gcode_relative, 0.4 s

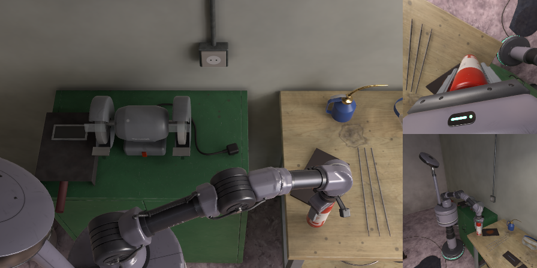R 64 -627 125, 0 1 -100, -42 91 1, 62. Camera -443 -192 1763, 47 -7 -88, -22 -98 -4

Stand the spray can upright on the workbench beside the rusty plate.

G91 G1 X-1.0 Y-0.2 Z-26.5 A0.0 B0.0 C0.0 S52.4
